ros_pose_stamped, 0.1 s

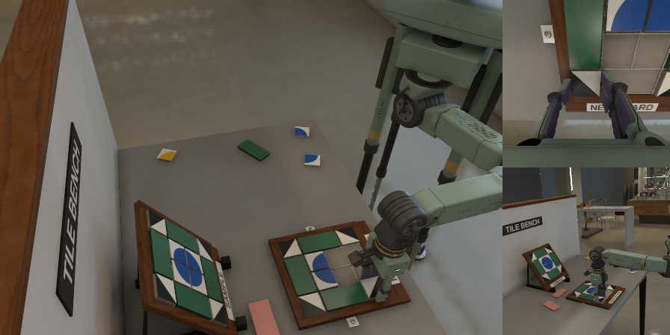R 748 133 37, 0 0 -100, -63 -78 0, 47. Base. Camera 1327 211 885, -58 -44 -69, -60 80 0
pose: {position: {x: 0.7480, y: 0.1334, z: 0.0373}, orientation: {x: -0.943, y: 0.333, z: 0.000, w: 0.001}}
gripper: {position: 0.0472}
base: {forward: 0.0000, left: 0.0000, turn_left: 0.000}

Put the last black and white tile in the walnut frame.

pose: {position: {x: 0.7482, y: 0.1369, z: 0.0341}, orientation: {x: -0.943, y: 0.333, z: 0.000, w: 0.001}}
gripper: {position: 0.0415}
base: {forward: -0.0001, left: -0.0002, turn_left: 0.000}
